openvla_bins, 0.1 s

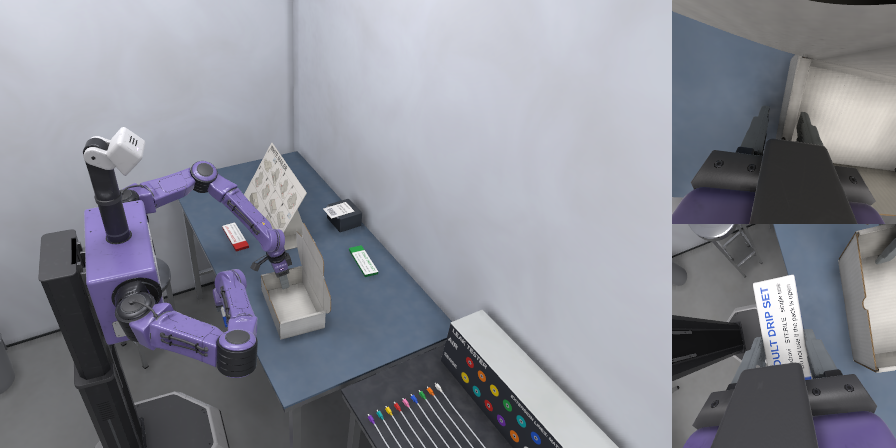R -351 262 1726, -21 42 88, 93 -18 31, 56. L -198 213 1986, 11 75 65, 36 58 -73, 42. Base. Camera 2222, 4 -79 -61

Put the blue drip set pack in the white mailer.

128 128 128 128 128 128 146 126 117 118 128 128 128 113 128 128 128
